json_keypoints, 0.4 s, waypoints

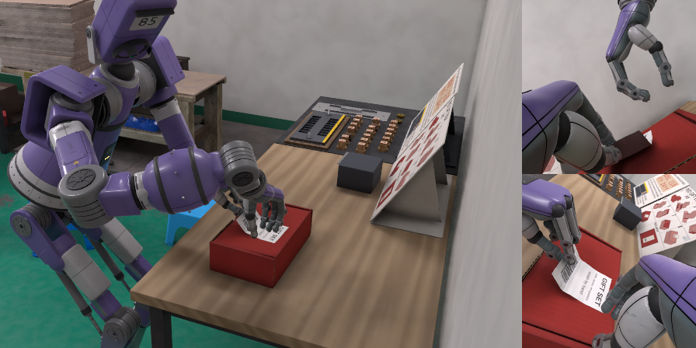R 556 -221 137, 0 0 -100, 28 96 0, 26, tips 15 26 125, 21 67 125, 4 67 126, -13 68 122. L 491 -124 108, 72 -8 -69, -69 7 -72, 0, tips 15 -41 124, 17 -52 126, 6 -45 63, -10 -43 56. Base. Camera 853 -1213 764, -26 86 -43, 95 31 4
{"right": {"points": [555.6, -221.4, 256.9, 549.1, -243.2, 136.9, 562.1, -198.8, 137.0], "thumb": [15.0, 26.2, 124.6], "index": [20.8, 67.3, 125.0], "middle": [4.1, 67.4, 125.8], "ring": [-12.6, 67.7, 122.0]}, "left": {"points": [404.6, -113.9, 190.8, 484.1, -122.8, 100.8, 497.8, -124.3, 115.2], "thumb": [15.3, -40.8, 124.0], "index": [16.6, -51.6, 125.5], "middle": [6.4, -44.9, 63.0], "ring": [-10.4, -43.1, 55.5]}, "base": [0.0, 0.0, 0.000]}

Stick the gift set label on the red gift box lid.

{"right": {"points": [558.0, -178.2, 249.2, 551.6, -199.8, 129.1, 564.6, -155.7, 129.3], "thumb": [15.1, 25.9, 124.4], "index": [20.7, 67.5, 125.0], "middle": [4.4, 67.5, 125.3], "ring": [-12.6, 67.6, 122.0]}, "left": {"points": [404.2, -117.2, 189.7, 482.6, -123.1, 98.4, 497.3, -124.2, 113.5], "thumb": [16.1, -46.8, 122.1], "index": [18.3, -42.2, 122.2], "ring": [-10.4, -42.2, 55.9]}}
